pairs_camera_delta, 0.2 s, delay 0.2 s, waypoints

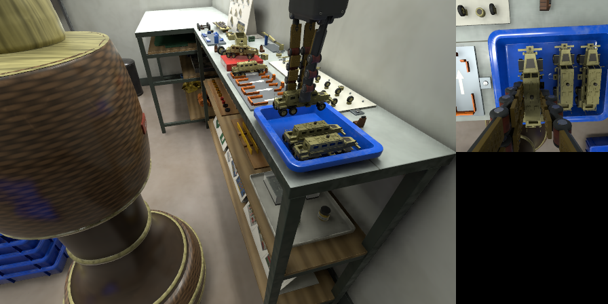R 143 -124 432, 4 78 62, 22 60 -77, 22. Base. Camera 1052, -4 -78 -62

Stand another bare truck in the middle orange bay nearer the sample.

position x=-23 y=-59 z=+72 rotation rx=+0.1 ry=-0.6 rz=-0.1 grip=-4 | base forward=+0 left=+0 turn_left=+0.0
